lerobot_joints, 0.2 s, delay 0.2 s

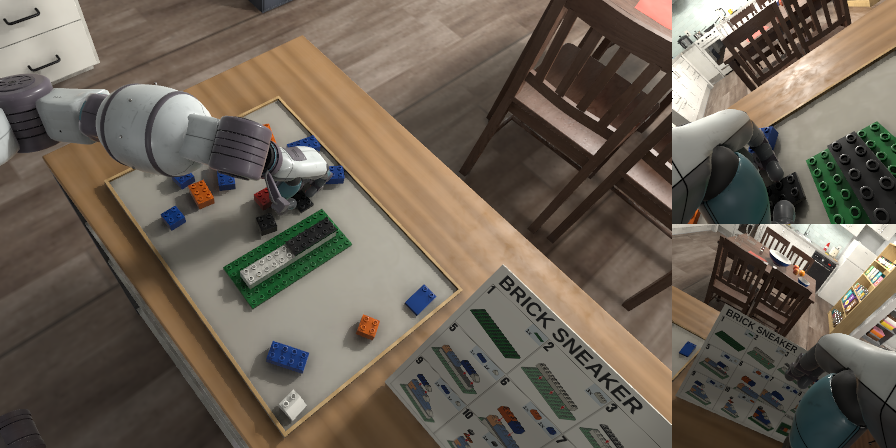R joints 121 67 -38 104 -102 105 -152, 671 -452 365, 0 0 -100, 100 0 0, 119, tips 21 -14 152, 30 130 154, 6 130 155. L joints 102 36 -61 103 41 -91 60, 841 116 10, 0 0 -100, -99 -12 0, 13, tips 24 -34 133, 26 -80 135, 9 -55 87. Torso joints 286. Base. Camera 505 -319 848, 37 36 -85, 82 -56 12
{"right_j1.pos": 121.0, "right_j2.pos": 67.3, "right_j3.pos": -38.3, "right_j4.pos": 104.0, "right_j5.pos": -102.0, "right_j6.pos": 105.0, "right_j7.pos": -151.9, "right_grip.pos": 100, "right_thumb_x.pos": 21.3, "right_thumb_y.pos": -13.6, "right_thumb_z.pos": 151.9, "right_index_x.pos": 29.9, "right_index_y.pos": 129.6, "right_index_z.pos": 153.6, "right_middle_x.pos": 5.8, "right_middle_y.pos": 130.3, "right_middle_z.pos": 154.5, "left_j1.pos": 102.2, "left_j2.pos": 36.1, "left_j3.pos": -60.8, "left_j4.pos": 102.5, "left_j5.pos": 40.6, "left_j6.pos": -90.5, "left_j7.pos": 60.5, "left_grip.pos": 11, "left_thumb_x.pos": 24.1, "left_thumb_y.pos": -33.9, "left_thumb_z.pos": 133.4, "left_index_x.pos": 25.9, "left_index_y.pos": -80.2, "left_index_z.pos": 135.2, "left_middle_x.pos": 8.8, "left_middle_y.pos": -54.6, "left_middle_z.pos": 86.6, "t1.pos": 286.3, "forward.pos": 0.0, "left.pos": 0.0, "turn_left.pos": 0.0}

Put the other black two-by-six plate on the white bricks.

{"right_j1.pos": 121.1, "right_j2.pos": 67.2, "right_j3.pos": -38.3, "right_j4.pos": 103.9, "right_j5.pos": -102.1, "right_j6.pos": 105.1, "right_j7.pos": -151.9, "right_grip.pos": 100, "right_thumb_x.pos": 21.2, "right_thumb_y.pos": -13.5, "right_thumb_z.pos": 151.9, "right_index_x.pos": 30.0, "right_index_y.pos": 129.5, "right_index_z.pos": 153.6, "right_middle_x.pos": 5.7, "right_middle_y.pos": 130.2, "right_middle_z.pos": 154.5, "left_j1.pos": 103.4, "left_j2.pos": 37.2, "left_j3.pos": -60.3, "left_j4.pos": 104.3, "left_j5.pos": 44.0, "left_j6.pos": -89.0, "left_j7.pos": 56.1, "left_grip.pos": 0, "left_thumb_x.pos": 24.5, "left_thumb_y.pos": -39.8, "left_thumb_z.pos": 131.5, "left_index_x.pos": 26.9, "left_index_y.pos": -75.1, "left_index_z.pos": 133.3, "left_middle_x.pos": 8.8, "left_middle_y.pos": -54.6, "left_middle_z.pos": 84.6, "t1.pos": 285.7, "forward.pos": 0.1, "left.pos": 0.0, "turn_left.pos": 0.0}
